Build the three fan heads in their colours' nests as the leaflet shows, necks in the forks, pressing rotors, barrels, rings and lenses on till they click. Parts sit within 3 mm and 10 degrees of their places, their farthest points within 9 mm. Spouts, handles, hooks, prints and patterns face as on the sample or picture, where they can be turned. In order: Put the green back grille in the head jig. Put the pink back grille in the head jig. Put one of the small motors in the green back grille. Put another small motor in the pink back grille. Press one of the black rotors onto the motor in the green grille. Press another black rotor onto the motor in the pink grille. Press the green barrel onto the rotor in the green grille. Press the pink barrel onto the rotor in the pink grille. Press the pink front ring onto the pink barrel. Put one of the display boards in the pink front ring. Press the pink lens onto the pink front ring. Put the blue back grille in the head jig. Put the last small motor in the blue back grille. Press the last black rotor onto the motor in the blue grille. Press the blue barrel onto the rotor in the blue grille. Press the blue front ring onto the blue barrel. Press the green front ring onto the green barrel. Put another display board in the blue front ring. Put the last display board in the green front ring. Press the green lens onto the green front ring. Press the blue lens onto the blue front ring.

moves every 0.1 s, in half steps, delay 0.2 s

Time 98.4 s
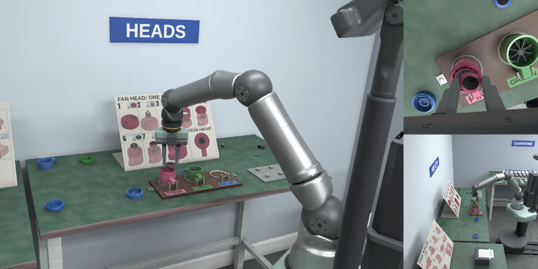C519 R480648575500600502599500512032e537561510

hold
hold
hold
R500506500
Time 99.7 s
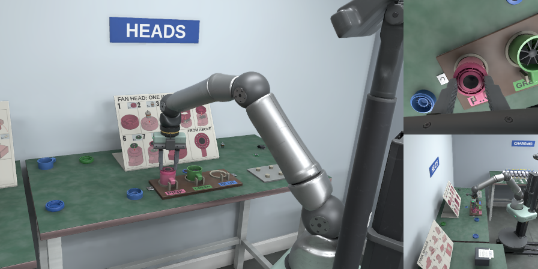C519 R479651575499600500599501515040e536562511

hold
R500500500500500500472
hold
hold
hold
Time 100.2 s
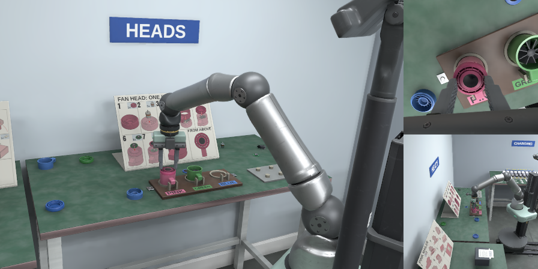C519 R479651575500600500599500515031e536563511

R500502500
R500508500
R500512500
R500514500
R500518500
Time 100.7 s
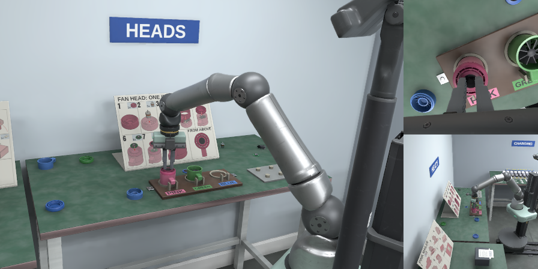C519 R479651575500600500599500515012e536563511

R500522500
R500528500
R502536500
R502538500
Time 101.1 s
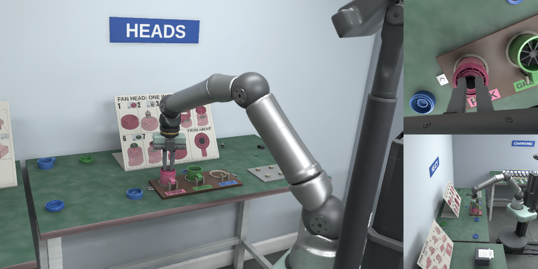C519 R479652575499600500599501515012e536563511

hold
hold
R500520500
R498502500
R492488494500496498500
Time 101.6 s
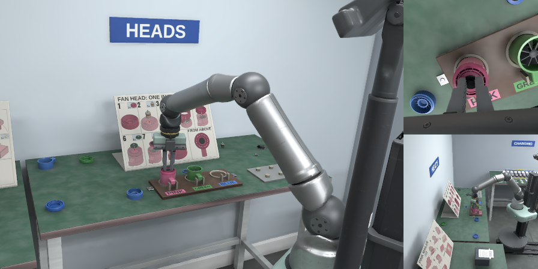C519 R479652575499600500599501515012e536563511

R481476485500492500500
R461476465500486500500
R440486450500478500540
R428498441500472500540
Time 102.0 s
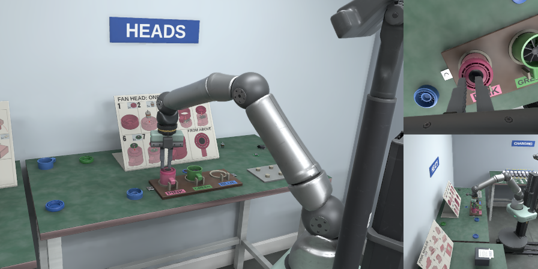C519 R475648571500600500598500521012e535563509

R430508441500472500537
R432522443500474500500
R440534450500478500500
R459546466500484500500
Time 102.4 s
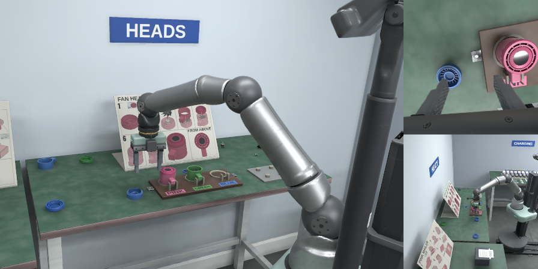C519 R461649559500600500592500538067e531565507

R477548481500490502500
R492536492
R498522498
R498510500
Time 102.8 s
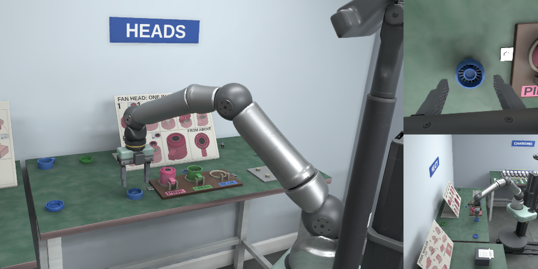C519 R453658553500600500588500548067e525570506

R500504500
hold
hold
R500514500
R502528500
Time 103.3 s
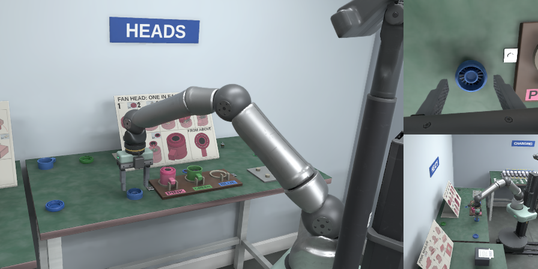C519 R453660553500600500588500548067e524570506

R502530500
R500520500
R498510502
R500504500
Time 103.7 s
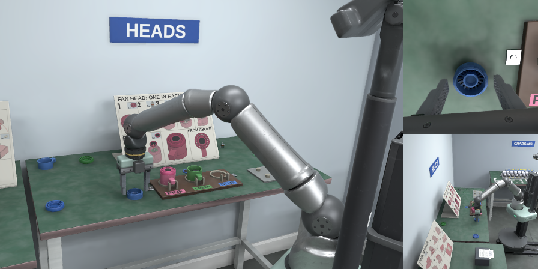C519 R453665553500600500588500548067e523572506

hold
R500500500500500500480
hold
hold
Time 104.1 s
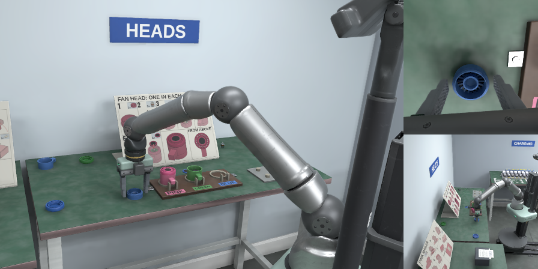C519 R453666553500600500588500548067e523572506

hold
R500496500
R500478500500500500494
R502454500
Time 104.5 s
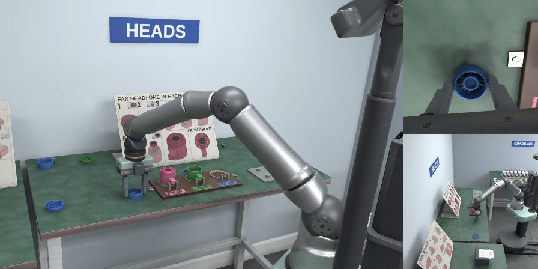C519 R453666553500600500588500548052e523572507

R506426504
R514410509
R541420526
R566444542500498498500
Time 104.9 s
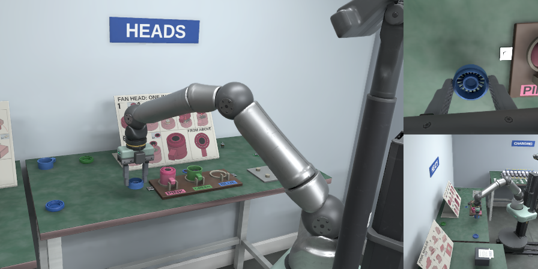C519 R454654553499600500588500548052e526569505

R582472551
R588494553500498500500
R590506557500498500500
R590508557500498500500
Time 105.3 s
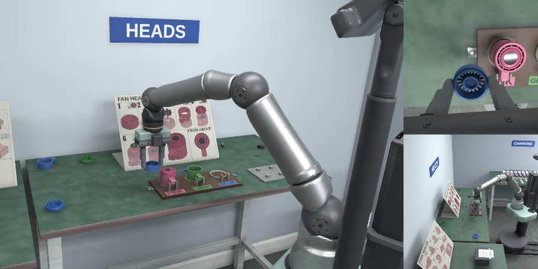C519 R469644563500600500587500549052e535562507

R590508557500498500500
R592506555500498500500
R592506555500498498500
R592506557500498498500
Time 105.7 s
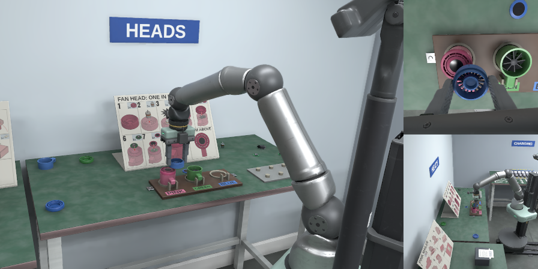C519 R492646577499600500586500551052e546556511

R590508557500498500500
R588508557500498500500
R588514555500498500500
R582526551500498500500
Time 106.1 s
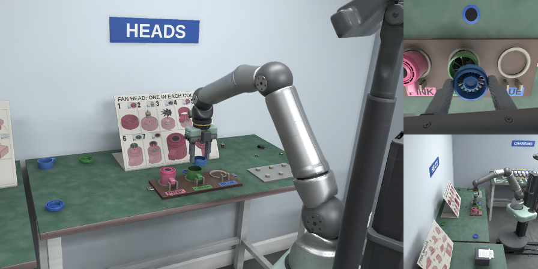C519 R512647589500600500585500552052e553555516

R561542538
R537552523e493514522
R516542509
R506526504
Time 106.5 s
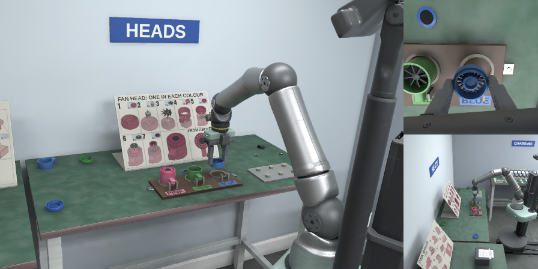C519 R526656598500600500585500553052e555558522

R502514500
hold
hold
hold
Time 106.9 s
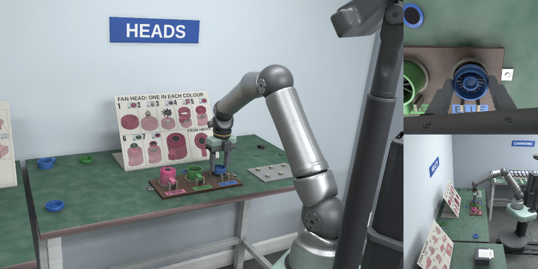C519 R526659598500600500585500553052e554558523

R500504502500498500500
R500510502
R500514500
R500514500
R500514500
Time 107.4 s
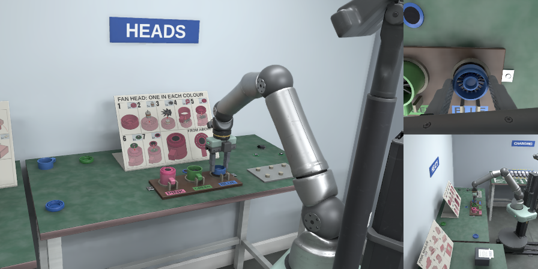C519 R526660598500600500584500554052e554559524

R500512500
hold
hold
R500500500500500500514
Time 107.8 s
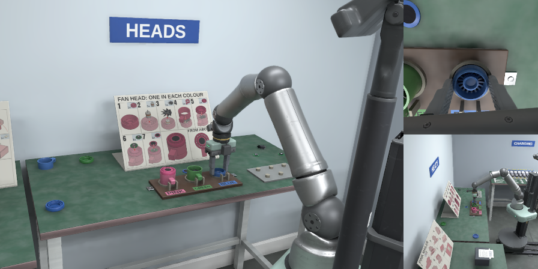C519 R526663598500600500584500554052e554560524

hold
hold
hold
hold
hold
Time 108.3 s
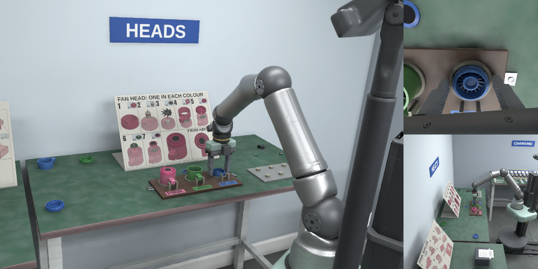C519 R526663598500600500584500554066e554560524

R500498500
R502480504
R508462512502502502500
R527454533508504504500
R544454556512506508462
R549466578514508509500
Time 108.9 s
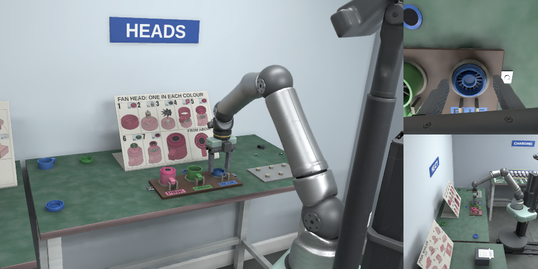C519 R527659599499600501585500553066e555559524

R543480590514508507500
R532490597512506506500
R522490601512506506500
R514492604510506506500
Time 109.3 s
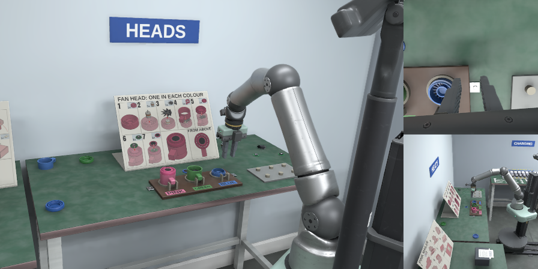C519 R537651618494599512588500548028e560561530

R508492604508504506500
R504492604508504504500
R502494604510504504500
R500496602510504504500
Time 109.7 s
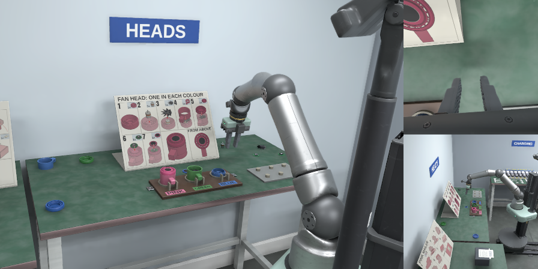C519 R540649638490598518589500545028e561569541

R500496598508504504500
R499502580506502504500
R500508560506502502500
R500512542
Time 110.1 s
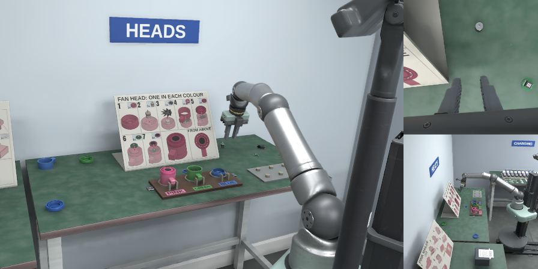C519 R540648662489596524591500542028e564595561

R499516524
R500514512502500502500
hold
hold
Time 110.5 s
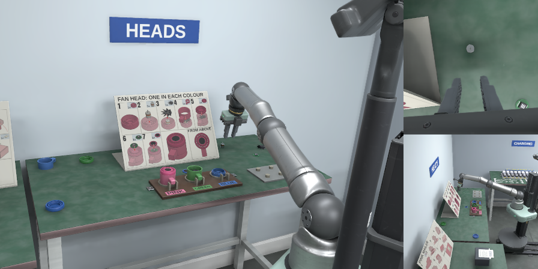C519 R541651670489596526591500541028e566610567

hold
R494504512506500502500
R487508527512500506500
R480514543520500509500
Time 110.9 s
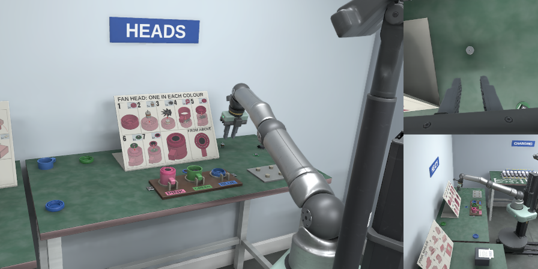C519 R540652670488596527591500542028e566611567

R478518555526500511500
R480520551524500511500
R485526539518500509500
R491526522
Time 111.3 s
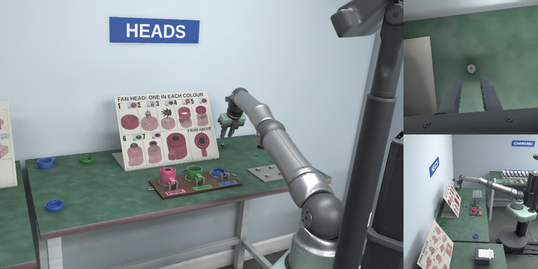C519 R537655679482590540591500542028e566611567

R496524508504500502500
R500522504
R500514500
R500512500
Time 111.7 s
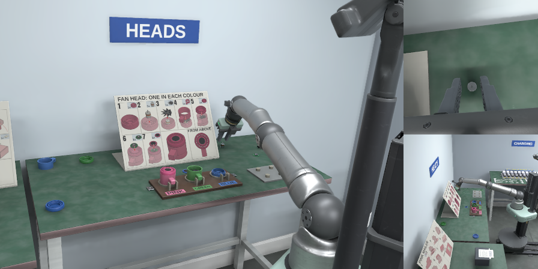C519 R535661684478585547591500542028e565613568

hold
hold
R500500500500500500472
hold
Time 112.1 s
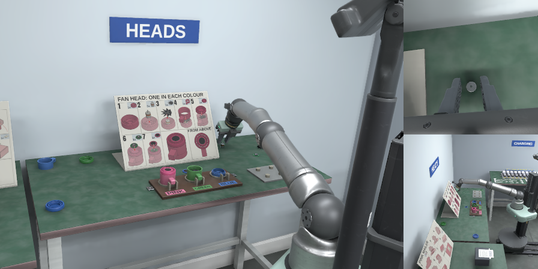C519 R535663684478585547591500542028e565613568

hold
hold
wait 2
R500480500
R500454498
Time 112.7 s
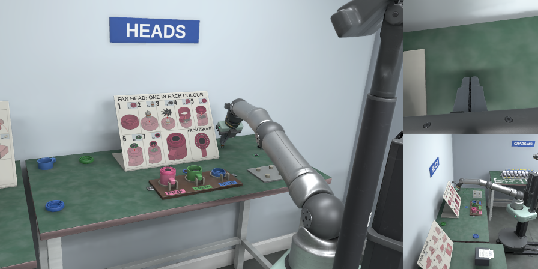C519 R535663684478585548591500542001e565613568

R500426494
R501414486
R501432476
R499458464
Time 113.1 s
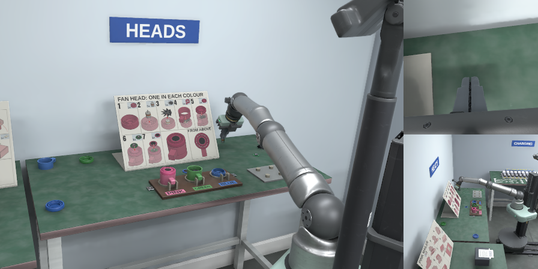C519 R534653684478585548591500542001e566612568

R498472460
R500474456
R500488438
R497498416
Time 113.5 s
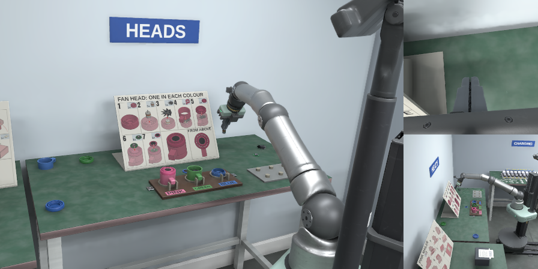C519 R535641676478585548591500542001e564589557

R498506402
R496512398e493420418
R492514396
R490514396
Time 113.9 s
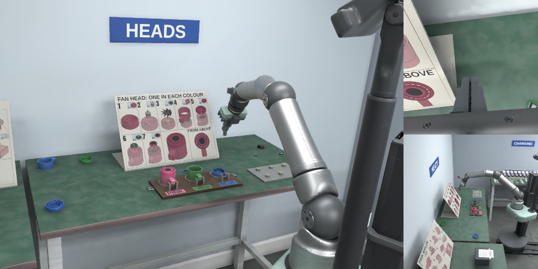C519 R534641657478585548591500542001e563568540

R490516396
R486516398
R484514399
R482514399
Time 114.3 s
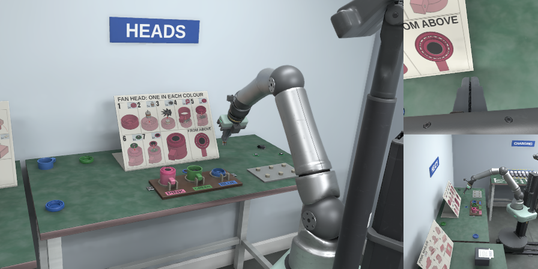C519 R532643637478585548591500542001e564558528

R482516401
R482518405
R483520419
R488524436
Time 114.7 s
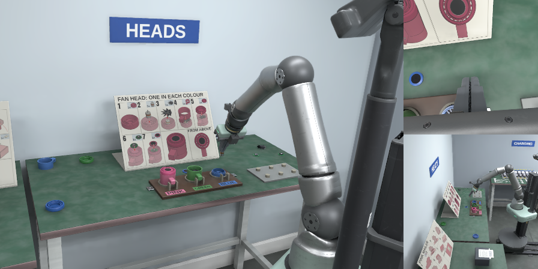C519 R528647615478585548591500542001e565550513

R492524460
R497522480
R500514494
hold
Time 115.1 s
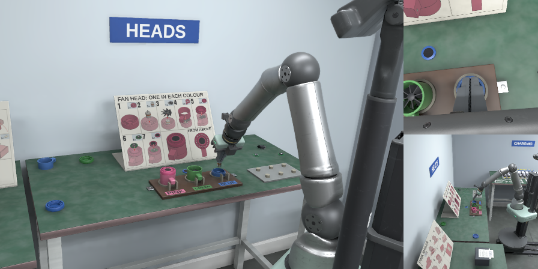C519 R526651600478585548591500542001e566547505

R500500500
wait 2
R500506500
R500512500
R500516502
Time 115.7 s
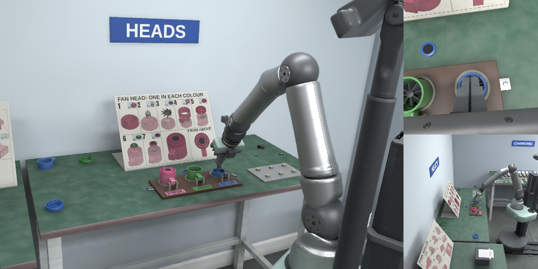C519 R526653599478585548591500542001e565547506

R500516500
R500516500
R500516500
R500516500
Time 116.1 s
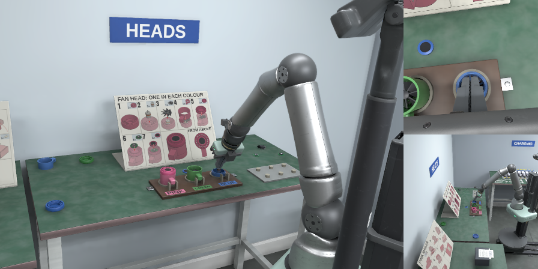C519 R526657599478585547591500542001e564548507

R500518498
R500522498
R500524498
R500530498
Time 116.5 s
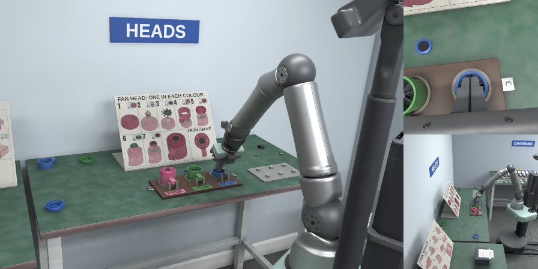C519 R526659600478585548591500542001e564549509

R500536498
R500538496
hold
hold
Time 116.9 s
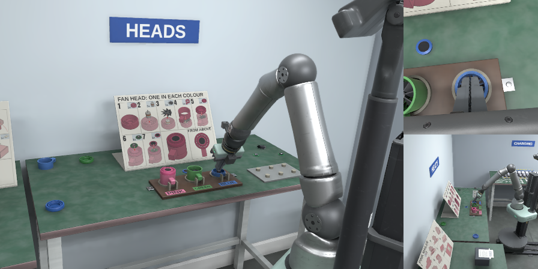C519 R526659600477584550591500542001e564549509

R500520498
R500504500494500496515
R500502500
hold
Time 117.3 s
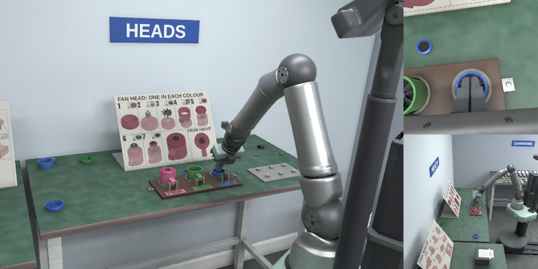C519 R526659600478585549591500542009e564549509

R500498500
R500494500
R500478502
R506460510498502500500
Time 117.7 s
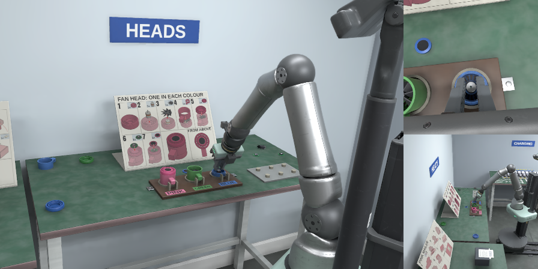C519 R526659600478585548591500542016e564549509

R523450529496504498500
R540452553496506498538
R553470570494508498500
R559492580492508498500
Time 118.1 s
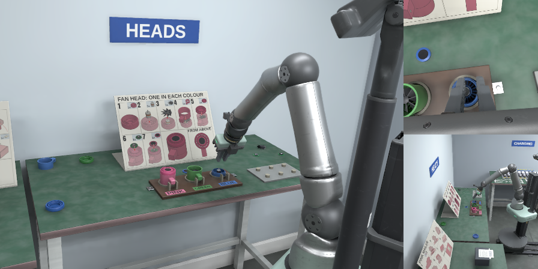C519 R529650604480586547592500540016e566548507

R561504584494508496500
R563506584494508496500
R563506582494508498500
R563508582494510498500
